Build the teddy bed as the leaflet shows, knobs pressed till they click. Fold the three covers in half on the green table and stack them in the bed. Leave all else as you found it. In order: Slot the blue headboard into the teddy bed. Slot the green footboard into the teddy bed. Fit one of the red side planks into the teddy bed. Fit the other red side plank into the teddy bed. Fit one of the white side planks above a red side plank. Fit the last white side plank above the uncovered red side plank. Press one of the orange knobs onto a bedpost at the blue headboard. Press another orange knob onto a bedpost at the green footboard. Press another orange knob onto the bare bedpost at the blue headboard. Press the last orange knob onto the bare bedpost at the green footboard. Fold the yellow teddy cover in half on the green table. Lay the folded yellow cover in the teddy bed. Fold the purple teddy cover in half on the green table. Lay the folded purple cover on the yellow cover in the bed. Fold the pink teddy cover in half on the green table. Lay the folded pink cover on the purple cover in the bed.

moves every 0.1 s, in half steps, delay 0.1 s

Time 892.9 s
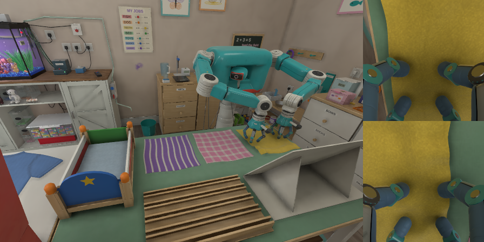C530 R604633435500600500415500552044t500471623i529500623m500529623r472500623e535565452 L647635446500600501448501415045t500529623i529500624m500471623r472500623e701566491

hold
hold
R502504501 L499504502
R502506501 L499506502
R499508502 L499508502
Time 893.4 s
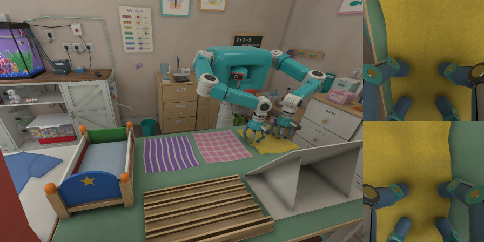C530 R604634435500600500415500552044t500471623i529500623m500529623r472500623e535565452 L647635446500600501448501415045t500529623i529500624m500471623r472500623e701566491

R499510502 L499510502i500500499
hold
L500510503502500501500
hold
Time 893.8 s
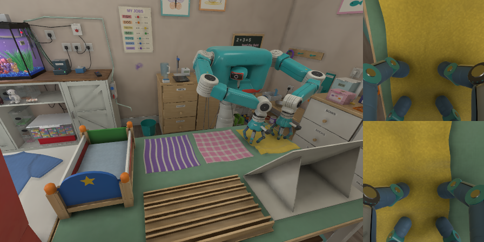C530 R604634435500600500415500552044t500471623i528500623m500529623r472500623e535565452 L647636446500600501448501415045t500529623i529500623m500471623r472500623e700567491

hold
Ri501500500 Li500500501
Li501500501
Lt500496499i495500499m500505499r506500499
Lt500492498i489500497m500512497r512500497
Lt500490497i486500495m500515495r515500495
L499508502t500494498i491500497m500510497r510500496
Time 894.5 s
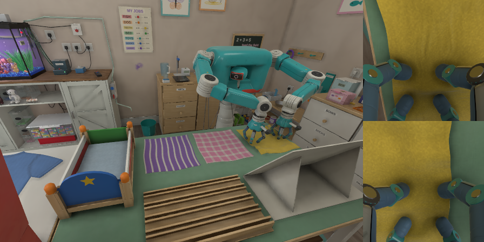C530 R604634435500600500415500552044t500471623i529500623m500529623r472500623e535565452 L647636446500600501448501415034t500524622i523500621m500477621r478500622e701567491

Ri501500501r499500500 Lt500497500i498500500m500503500r503500500
Rt500500499 Lt500500501i502500502m500498502r498500502
Li504500503m500496503r496500503
hold
Ri501500501
Rt500500501 Lt500501501m500497501r498500501
Ri499500501m500498501r502500501 Lt500500501m500498501
R500508503t500503500i496500500m500495500r504500500 Lt500498500i498500500m500501500r502500500
Rt500505500i495500500r505500500 Lr503500499
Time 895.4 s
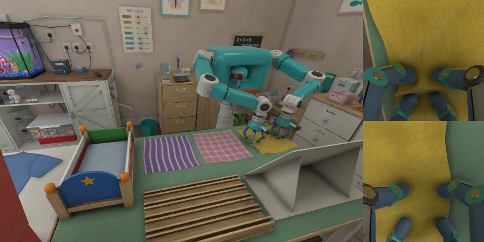C530 R604634435500600500415500552044t500471623i528500623m500529623r471500623e535565452 L647636446500600501448501415027t500521622i520500621m500481621r482500622e701567491

R500508503t500505500i495500500m500495500r505500500 Lt500497499i497500499m500503499
Rt500504500i495500500m500495500r505500500
Rt500505500i496500500m500495500r505500500 Lt500498500
Rt500505500i495500500m500495500r505500500 L500508503r501500500
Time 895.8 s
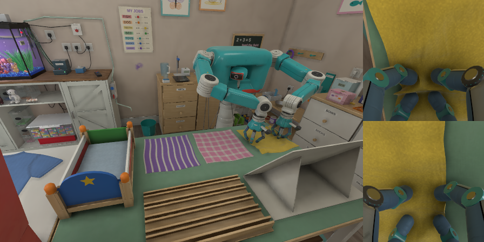C530 R604634435500600500415500552035t500476623i523500623m500524623r476500623e535565452 L647636446499600501448501415023t500519621i518500621m500483621r484500621e701567491

R499506502t500505500i496500500m500495500r505500500
Rt500505500i496500500m500495500r505500500 Li498500500m500501500
Rt500505500i495500500m500495500r506500500 Lt500499500r501500500
Rt500506500m500495500r506500500
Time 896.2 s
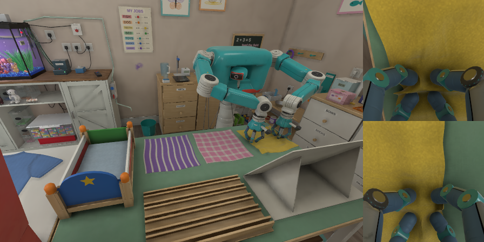C530 R605634435500600500415500552024t500481623i519500623m500518623r480500623e535565452 L647636446499600501448500415022t500519621i517500621m500484621r485500621e701567491

R496508502t500506499i495500500m500495500r506500499 Lt500498500m500501500r501500500
Rt500507499i495500500m500494500r506500499
Rt500506500i495500500m500494500r506500500 Lr502500500
Rt500505500i495500500m500494500r506500500 Lm500502500
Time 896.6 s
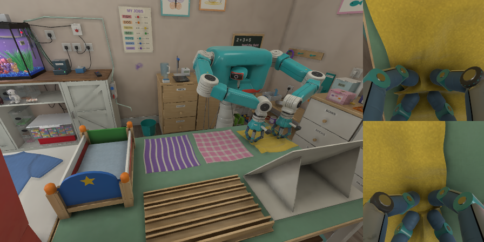C530 R604634435500600500415500552015t500486623i515500623m500514623r485500623e535565452 L647636446499600501448500415021t500518621i516500621m500484621r485500621e701567491

Rt500506499i494500499m500499499r506500499 Lt500498500i498500500
Rt500502499i494500500m500499499r508500499
R497508500i493500500r506500499
R496508502i493500499r503500498 Lt500497499m500502499r502500499
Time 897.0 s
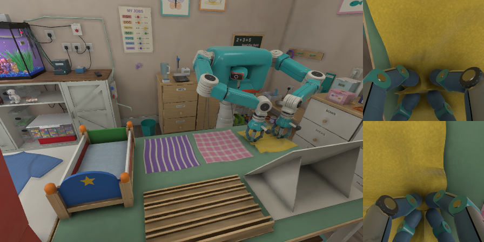C530 R605634435501600500415501552011t500488625i511500624m500513624r488500625e535565452 L647636446499600501448500415020t500518622i516500621m500485621r486500621e701567491

Ri492500500 Li498500499
Ri491500501r501500499 L503508502
Rt500503499i493500500m500497499r505500498 Lt500498500
Rt500506497i492500493m500491496r510500495 Li498500500m500501500
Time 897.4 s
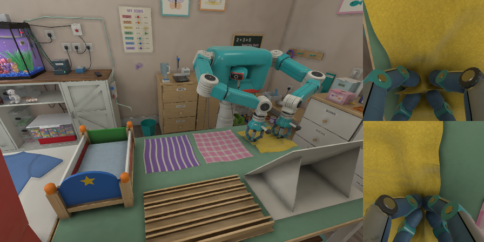C530 R604634435500600500415501552010t500489624i505500626m500513624r489500624e535565452 L647636446499600501448500415018t500517621i515500621m500486621r487500621e701567491

R499510504t500506499i498500498m500494499r507500499
R498508503i498500498m500499499r503500499
Rt500505500r501500499 Lt500498500m500502500
R499508502t500507499i497500499m500499499 Lr502500500
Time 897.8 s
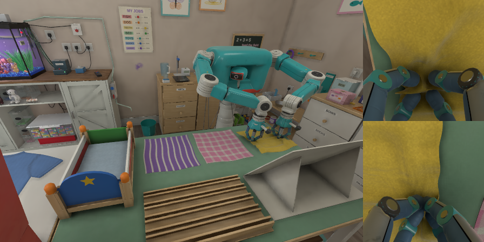C530 R604633435500600500415500552008t500491624i504500626m500512624r491500624e535565452 L647636446499600501448500415017t500517622i515500621m500486621r487500621e701567491

Rr501500499 L500508503
R500508503t500509498 Lt500498499i497500499
Rt500506497i494500498m500496499r504500499 Lt500498499m500502499
R500508503t500510494i488500495m500491496r509500495
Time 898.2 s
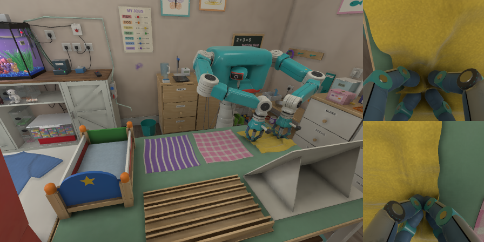C530 R605633435500600500415500552007t500493626i504500626m500513624r490500624e535565452 L647636446499600501448500415015t500515621i514500621m500487621r489500621e700567491

Rr510500495
R503508502t500510495i488500495r509500496 L502508501t500498500
hold
R500506503
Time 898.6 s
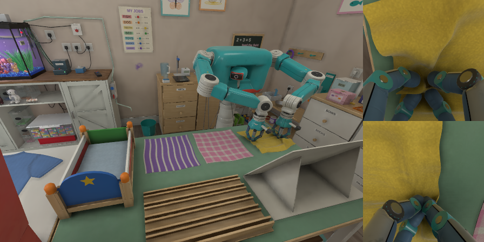C530 R605633435500600500415500552006t500493625i503500627m500512623r492500623e536565452 L647636446499600501448500415014t500515621i514500621m500488620r489500621e700567491

R500506503 L500508503r501500500
L500508503
R502508501
R503508502
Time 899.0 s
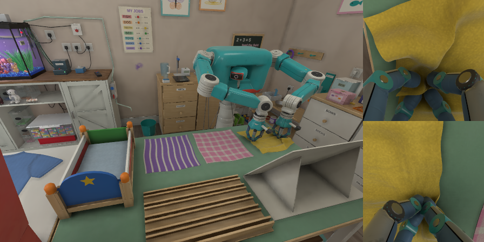C530 R605633435500600500415500552006t500493625i503500627m500512623r493500623e536565452 L647636445499600501448500415013t500514621i514500621m500488620r489500621e700567491

L499508502i497500500m500502500
R500506503
R500506503 Lt500499500r501500500
Lt500498500
Li498500499r502500500
R500508503 Li497500499
Lm500502499r502500499
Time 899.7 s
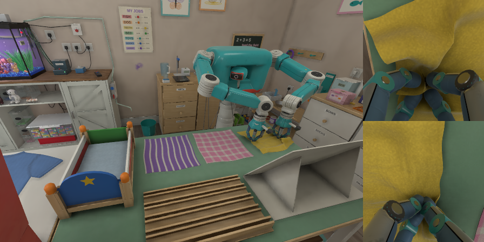C530 R606633435500600500415500552006t500493625i503500627m500512623r493500623e536565452 L647636445500600501448501415011t500513622i512500621m500489621r490500621e700567491

L500508503
Lt500498499m500503499r502500499
hold
Rt500511495i487500494m500491496r508500496 Lt500497499i496500498m500504499r503500499
Rt500516491i479500488m500484491r515500491 Lt500493497i489500495m500510495r510500495
Rt500522486i470500480m500476485r522500484 Lt500487493i482500489m500517489r518500489
R500504503t500522485i468500478m500475483r524500482 L502504501t500486492i481500488m500518488r519500488
R500500503r523500483 L502500501i481500488m500516490
R500494500 L502494501
R500488500m500476484 L502490501
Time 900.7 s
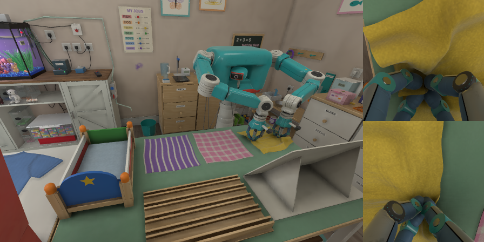C530 R606633435500600500415500552003t500494625i503500627m500511623r494500622e536565452 L647636446499600501448501415004t500510621i511500621m500493619r492500620e700567491

R499484502 L500484500
R500482503i469500479 L499482502
R499482502 L499480502
R499482502 L499480502
